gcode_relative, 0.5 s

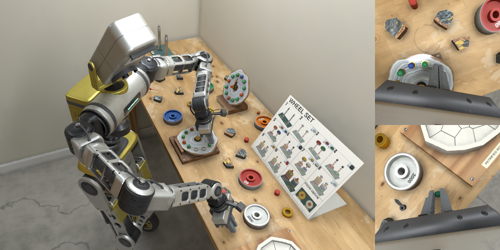R 572 -136 30, 46 5 -88, 10 -99 0, 14. L 365 210 76, 29 7 -96, 23 -97 -1, 0. Base. Camera 639 -796 1088, -27 70 -66, 93 38 2

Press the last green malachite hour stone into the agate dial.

T1 G91 G1 X-68.8 Y68.3 Z29.0 A-0.1 B0.1 C13.7 S0.0
T2 G91 G1 X31.4 Y69.5 Z11.1 A3.4 B-3.0 C17.2 S25.0
